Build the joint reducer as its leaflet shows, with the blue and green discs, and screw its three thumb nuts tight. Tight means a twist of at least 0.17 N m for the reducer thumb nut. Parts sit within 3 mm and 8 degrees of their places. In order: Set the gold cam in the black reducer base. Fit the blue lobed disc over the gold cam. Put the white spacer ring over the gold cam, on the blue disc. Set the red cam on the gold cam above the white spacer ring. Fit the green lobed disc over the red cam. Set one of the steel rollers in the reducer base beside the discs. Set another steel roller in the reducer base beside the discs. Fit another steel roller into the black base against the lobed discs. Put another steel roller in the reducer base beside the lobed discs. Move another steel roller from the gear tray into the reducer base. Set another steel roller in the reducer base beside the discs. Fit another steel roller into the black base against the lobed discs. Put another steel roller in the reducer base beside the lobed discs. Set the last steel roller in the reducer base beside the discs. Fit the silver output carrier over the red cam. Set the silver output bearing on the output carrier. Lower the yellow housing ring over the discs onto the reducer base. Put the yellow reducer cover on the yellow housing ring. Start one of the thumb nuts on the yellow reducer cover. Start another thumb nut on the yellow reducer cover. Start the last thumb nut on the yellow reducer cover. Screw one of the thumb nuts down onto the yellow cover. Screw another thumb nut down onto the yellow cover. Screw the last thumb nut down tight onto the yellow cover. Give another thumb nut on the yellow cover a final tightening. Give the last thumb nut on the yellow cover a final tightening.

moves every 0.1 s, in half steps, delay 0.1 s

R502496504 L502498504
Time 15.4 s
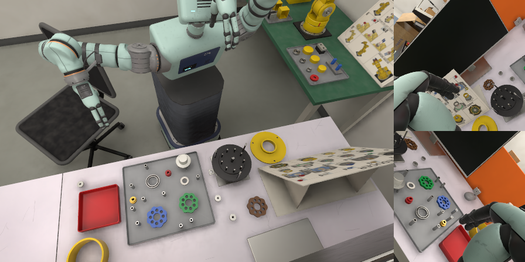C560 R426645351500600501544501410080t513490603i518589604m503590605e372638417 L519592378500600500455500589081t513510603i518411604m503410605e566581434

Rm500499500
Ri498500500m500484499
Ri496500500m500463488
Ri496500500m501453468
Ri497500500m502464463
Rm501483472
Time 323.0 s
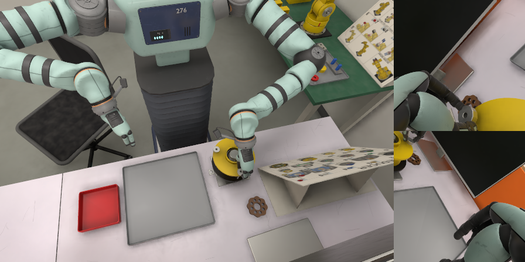C560 R451649329500600500555500417020t513517604i513562606m506537562e366584357 L541675313501600501481500598008t513475604i512444605m506463557e591617383

L498498505499598503500
L498498505501594502500m500500498
L500498504501590502500
L499496503501590502500
L499496503501590502500m500499499
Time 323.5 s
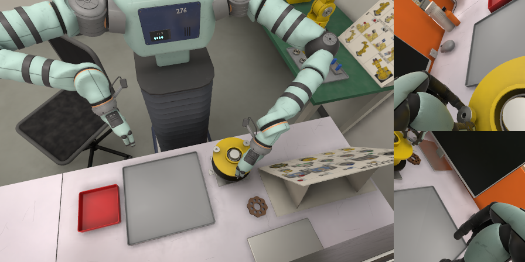C560 R451649329500600500555500417020t513517604i513562606m506537562e366584357 L542675313501600500565499576008t512474604i512443605m506463554e597608387

L497496503501594502500
L497496503501598502500
L497496503501598502500
L498496505500596500500
L498496505500568500500
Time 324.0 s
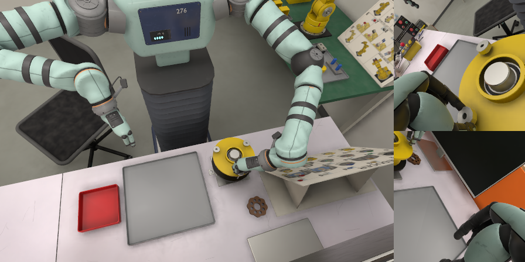C560 R451649329500600500555500417020t513517604i513562606m506537562e366584357 L541675313499600499600501496009t512475604i512444605m506462553e587615379

L498496505501530497500
hold
hold
Lt503488497i502511497m500500499
Lt502494499i501505499
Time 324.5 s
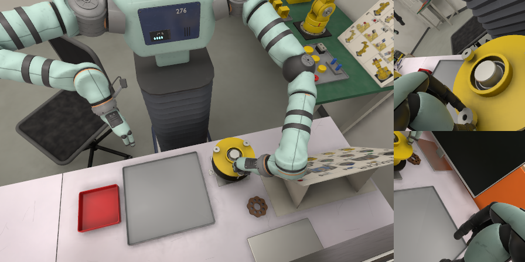C560 R451649329500600500555500417020t513517604i513562606m506537562e366584357 L541675313499600500597501474010t511476604i513446605m506462553e579616373

L500496504499498498500t501500500i500499500m500500501
L500496504499496498500t500501500m500500501
L501498506502492499500t500501500i500498500
L502498504502484499500t500502500i500498500
L501498502499452498500t501502500i500497500
L501498502499418498500t501502500e562490548
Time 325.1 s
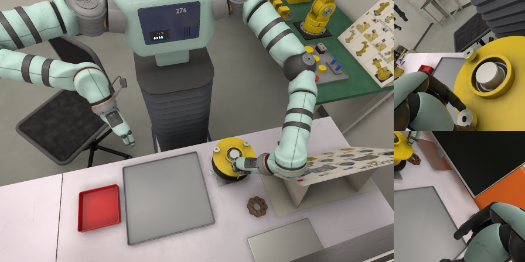C560 R451649330500600500555500417020t513517604i513562606m506537562e366584357 L541675313499600500598501481014t511479605i513444605m506462554e581616374

L503496503500406500500i500498500m500500501
L503498503498404501500m500501503
L501498502498406501500i500499500m500500505
L499496503498412501500m500500505
L497496503498416501500m499500504e512478508
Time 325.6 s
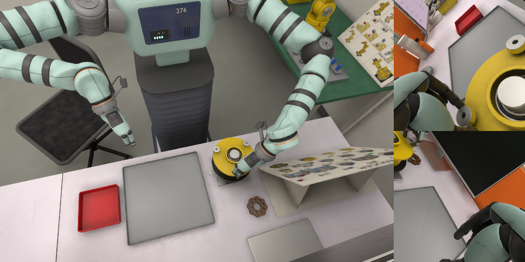C560 R451649330500600500555500417020t513517604i513562606m506537562e366584357 L541675313501600501579499561016t512481605i513441605m506463556e595610385

L497496503499416503500e504516509
L499496503498412501500
L501496502497408499500t501500500m500500501
L500496500497404499500
L499496498499402498500
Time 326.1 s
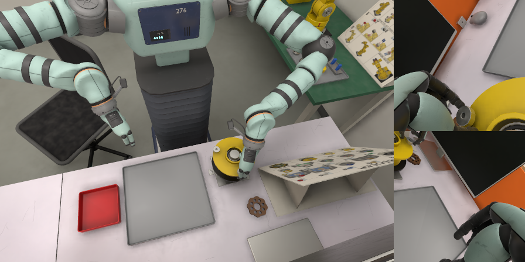C560 R451649330500600500555500417020t513517604i513562606m506537562e366584357 L541675313500600501509499600017t512481605i513440605m505463560e595612387

L500498500501400497500
L499498503501400497500m500500501e438520450
L499496503501402497500
L499496503500402496500m500500501
L499496503500422496500m500500501
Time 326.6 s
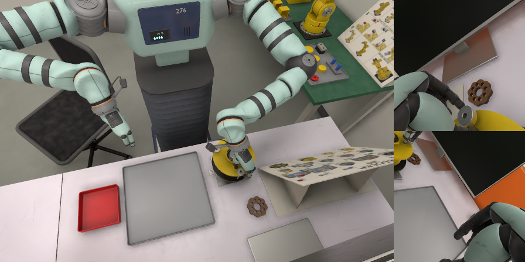C560 R451649329500600500555500417020t513517604i513562606m506537562e366584357 L541675313498600500425499566017t513481605i513440605m505463561e581619376

L499496503501462497500
hold
hold
hold
hold
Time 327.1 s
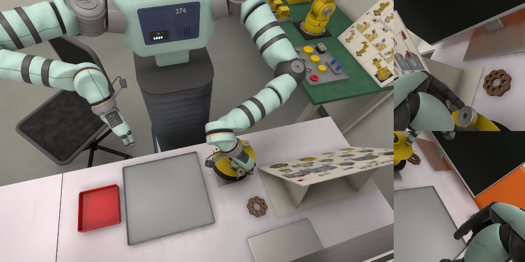C560 R451649329500600500555500417020t513517604i513562606m506537562e366584357 L541675313500600500407500536017t513481605i513440605m505463562e574619371

Lt500494500i500505500
hold
hold
L501496502500502500500t500495500i500499500
L501496502500508500500t500498499i500503499
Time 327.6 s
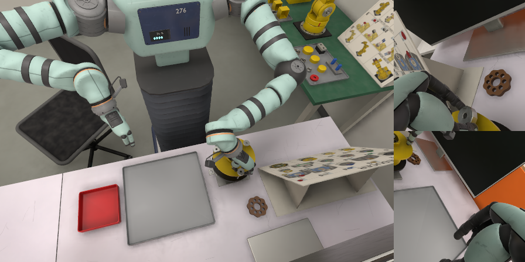C560 R451649329500600500555500417020t513517604i513562606m506537562e366584357 L541675313500600500407500536011t513476605i513443606m505463562e574619371

L502498504500516500500t500493498i501509498m500500499
L503498503500548500500t501489496i502514496m500500497
L503498501500580500500t501487496i503515496e555502538
L502498504498594501500i502514496m500500497
L502496504498598501500m500500497
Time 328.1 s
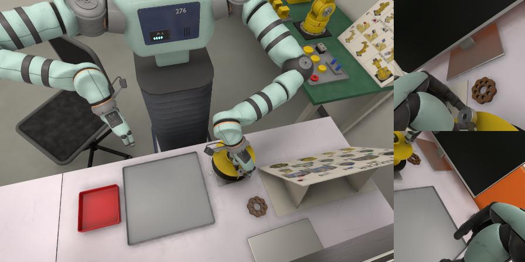C560 R451649329500600500555500417020t513517604i513562606m506537562e366584357 L541675313501600501432500573009t513475604i513444605m505463559e581619375

L502496504501598502500
L502498504501598502500m500500497e550470542
L501498502499600503500
L500498504499598503500
L500498504501594502500m500500498
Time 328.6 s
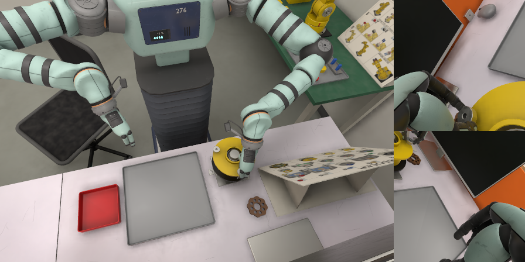C560 R451649329500600500555500417020t513517604i513562606m506537562e366584357 L541675313501600501518499598008t513475604i512444605m505463555e595613387

L502498504501590502500
L503496501501590502500
L503496501501592502500t501489497m500499499
L502496504499594503500
L500498504500596504500
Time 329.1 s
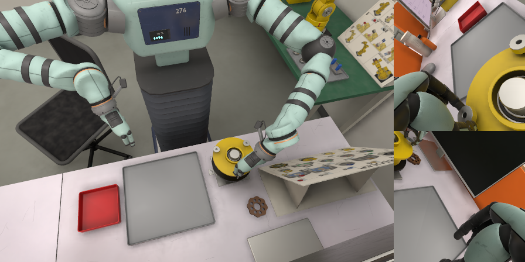C560 R451649329500600500555500417020t513517604i513562606m506537562e366584357 L542675313501600500587499549008t514474604i512443605m505463553e595610385

L500498504501598502500
L500496504500598500500
L500496504500568500500
L500496504502528499500
L500496504501506497500
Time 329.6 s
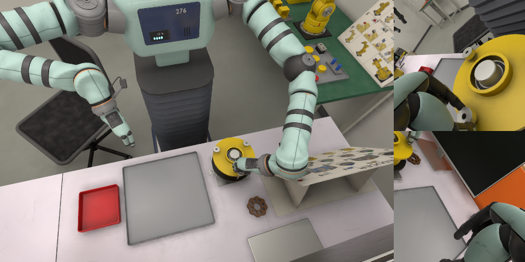C560 R451649329500600500555500417020t513517604i513562606m506537562e366584357 L542675313499600500597501475009t512475604i512444605m505462553e580616374

hold
Li502512497
L502496504t501495499i501505499
Lt500501500i500499500
L502496504499496498500
Lt500502500i500499500
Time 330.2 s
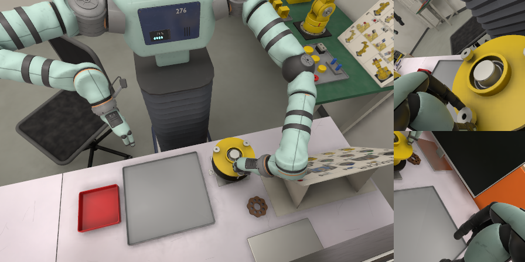C560 R451649329500600500555500417020t513517604i513562606m506537562e366584357 L542675313499600500597501474010t512476604i512443605m505462553e579616373

L500498504500494500500t500502500i500498500
L502498504500490500500t500503500i500497500
L501498502500462500500
L501498502500426500500t500503500i500499500m500501503e557492543
L502496504500408500500t501502500m500500505
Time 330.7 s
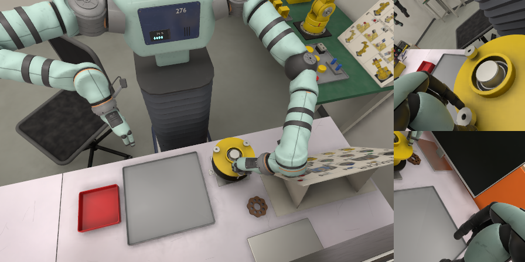C560 R451649329500600500555500417020t513517604i513562606m506537562e366584357 L542675313500600500599500489015t512479604i512440605m505462553e583616376

L502496504498404501500t501502500m500500505
L499496503498406501500m500500505
L499496503498410501500m500500502
L497498503499414503500m500500502
L495498504499416503500m500500502e507510510
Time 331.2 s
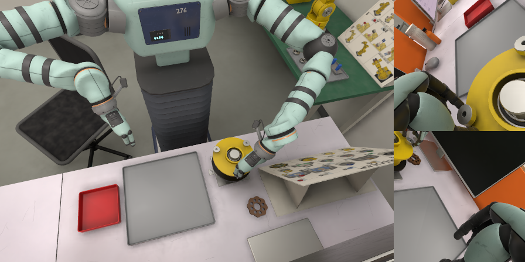C560 R451649330500600500555500417020t513517604i513562606m506537562e366584357 L542675313501600501572499569017t512481604i512439605m505463559e596607386

L497496503498414501500
L500496500497408499500
L500496500497404499500m500500501
L498496501499402498500
L498496501499402498500
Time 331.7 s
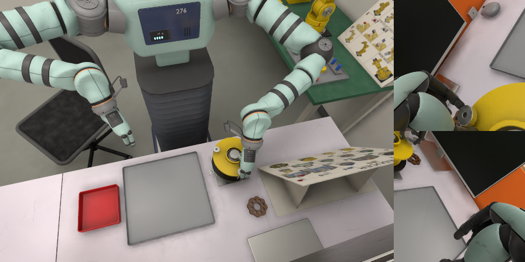C560 R451649330500600500555500417020t513517604i513562606m506537562e366584357 L541675313500600500496499600017t512481604i512439605m505463561e594613385

L498498501499402498500
L498498501501402497500e432514448
L499496503501402497500
L499496503501412497500
L499496503501448497500
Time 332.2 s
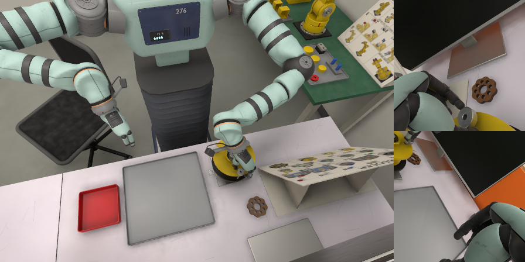C560 R451649329500600500555500417020t513517604i513562606m506537562e366584357 L541675312499600499417499556017t512481604i512439605m506463562e579618374

L500496504501482497500
hold
hold
hold
Lt500499500i500501500
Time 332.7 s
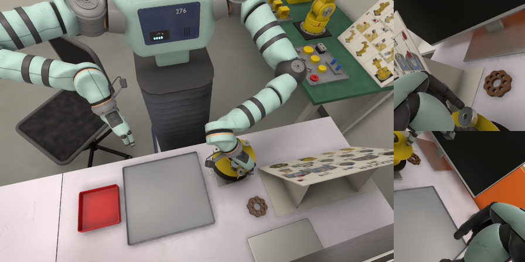C560 R451649330500600500555500417020t513517604i513562606m506537562e366584357 L541675313500600500407501535017t512481604i512439605m506463562e574618370

Lt500495500i500506500
hold
L501498502500502500500t500495500i500506500
L501498502501504502500t500496500i500501500
L500498504501506502500t500498499i501504499
L502498504500516500500t501494498i502510497m500500499
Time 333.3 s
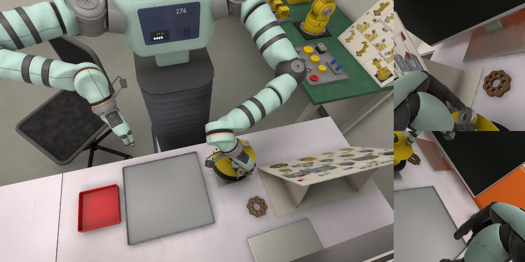C560 R451649329500600500555500417020t513517604i513562606m506537562e366584357 L541675312500600500407500537011t513477605i512443606m506463562e574618370

L501498502500548500500t501489497i503515496m500500497
L501496502500580500500t500488496i502516495
L502496504498594501500t501488497i502515496m500500497e563492545
L502498504498598501500m500500497
L502496504500598500500
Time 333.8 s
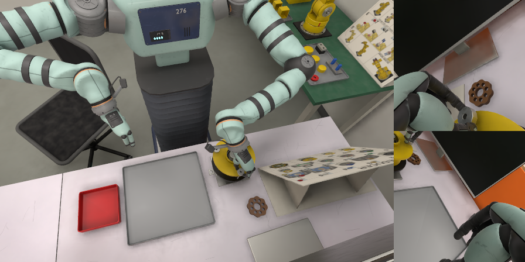C560 R451649329500600500555500417020t513517604i513562606m506537562e366584357 L541675313500600500439500579009t513476604i512445605m506463559e584618378

L500496504501598502500m500500497
L500498504501598502500
L502498504499598503500e527462517
L502498504501594502500m500500498
L502498504501590502500
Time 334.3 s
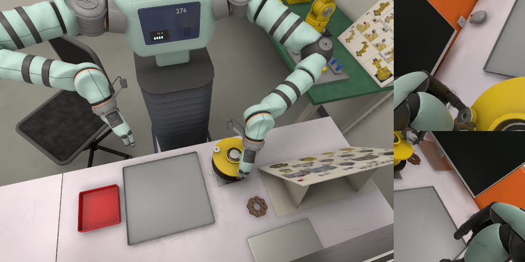C560 R451649329500600500555500417020t513517604i513562606m506537562e366584357 L541675313501600500527499596009t513475604i513444606m506463555e596611387

L503498503501590502500
L503498503501590502500m500499499
L502496504502594504500
L502498504502596504500
L502498504501598502500
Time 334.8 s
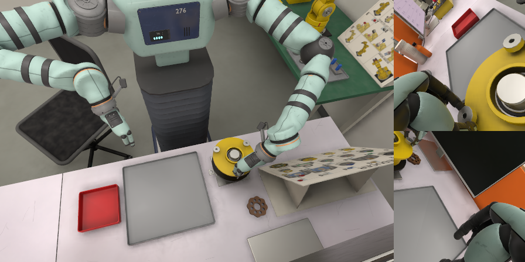C560 R451649329500600500555500417020t513517604i513562606m506537562e366584357 L542675313501600499591499541009t513475604i512444606m506462553e593612384

L502496504500596500500
L500496504500568500500
L500496504502528499500
hold
L502496506499500498500
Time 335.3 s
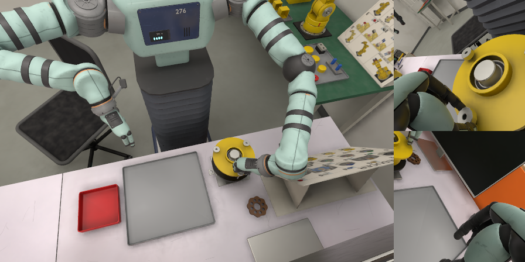C560 R451649329500600500555500417020t513517604i513562606m506537562e366584357 L541675313499600500597501475010t512476604i513445606m506462553e580616373

hold
Lt502490497i502513496
Lt501495499i501506499
Lt501500500i500499500
L502498504500498500500t500501500
L502498504500496500500t500502500i500498500
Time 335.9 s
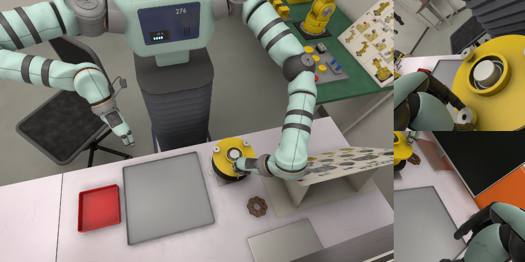C560 R451649329500600500555500417020t513517604i513562606m506537562e366584357 L542675313499600500597501474011t512477604i512443606m506462553e580615373

L502496504500494500500t500502500i500498500
L501496502500490500500t500504500i500497500
L501498502500462500500i500497500
L499498503500426500500m500501503
L500498504500408500500t501501500i501500499m500500505e563484551
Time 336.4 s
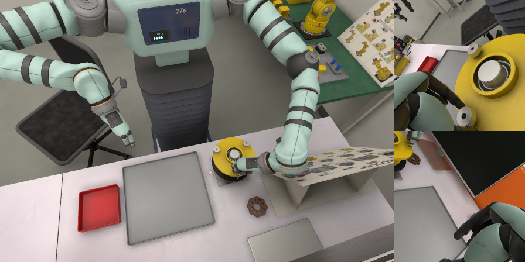C560 R451649329500600500555500417020t513517604i513562606m506537562e366584357 L542675313500600500600500497017t512480604i512439606m506462553e583616376

L502496504500402500500t501501500m500500505
L501496502498404501500m500500505
L499496503498410501500m500501504
L495496504498416501500
L495496504499418503500e507510510
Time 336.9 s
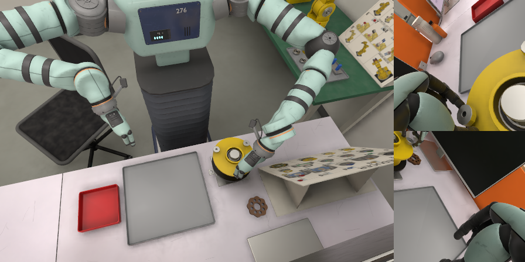C560 R451649330500600500555500417020t513517604i513562606m506537562e366584357 L542675313501600501566499575017t513481604i513439605m506463560e596607386

L496496502499414503500
L500496500497408499500m499500501
L500496500497404499500
L498496501499402498500m500500501
L498496501499402498500
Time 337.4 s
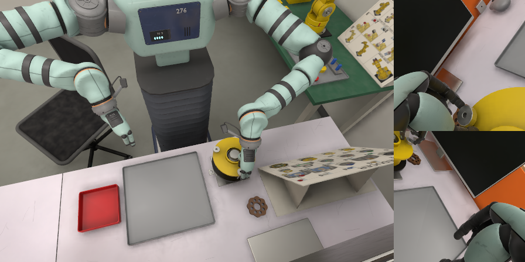C560 R451649330500600500555500417020t513517604i513562606m506537562e366584357 L541675313499600500487499599017t513481604i513439605m505464562e594613385

L498498501499400498500
L497498503501400497500e432516448
L497496503501402497500
L499496503501412497500
L499496503501448497500
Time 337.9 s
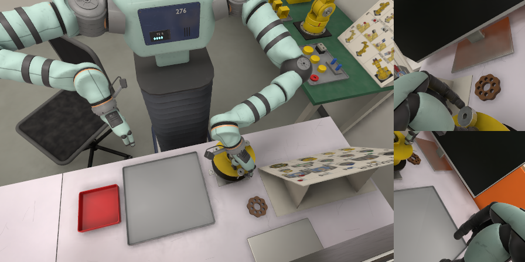C560 R451649329500600500555500417020t513517604i513562606m506537562e366584357 L541675313499600499413500549017t513481604i513439605m506464562e579619374

hold
hold
hold
hold
Lt500497500i499502500
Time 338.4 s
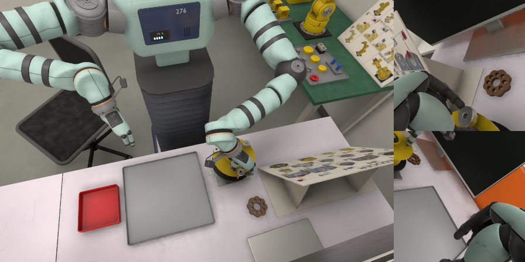C560 R451649329500600500555500417020t513517604i513562606m506537562e366584357 L541675313500600500407500536017t513481604i513440605m506464562e574618370

Lt500495500i499504500
L501498502500502500500
Lt500496500i500504500
L500498504500506500500t500496500i501499500
L500498504500516500500t500501500i501501500
L501498502501548502500t500497499i501506499m500500499
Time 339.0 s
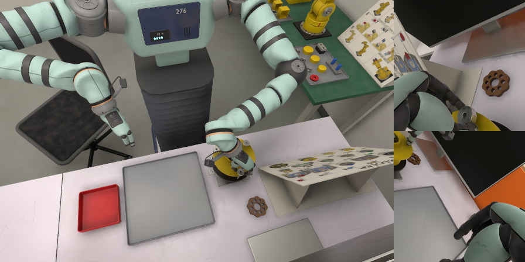C560 R451649329500600500555500417020t513517604i513562606m506537562e366584357 L541675313500600500408500540011t513476604i513441605m506464562e574618371

L503498501501580502500t500492497i501513497m500500497e556502539
L503496503500596500500t501488496i502514496
L502496504498598501500m500500497
L502496504498598501500t500488497i502512497m500500497e559478547
L502496504499600503500
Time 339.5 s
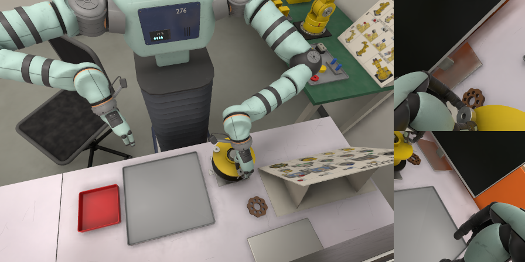C560 R451649330500600500555500417020t513517604i513562606m506537562e366584357 L541675313501600501462500593009t514475604i513444605m506463559e587618380

L502496504499600503500m500500497
L502496504501598502500
L502496504501594502500
L503496501499590503500t500490497i502514496m500500498
L503496501499588503500
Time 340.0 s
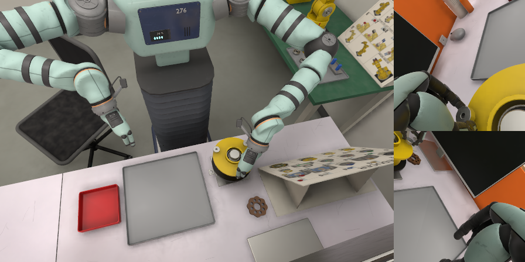C560 R451649329500600500555500417020t513517604i513562606m506537562e366584357 L541675313501600501551499586008t513474604i513443605m506463555e597609387

L503496501501588502500
L501496502501592502500m500499499
L501496502499596503500
L501496502501598502500
L501496502500596500500
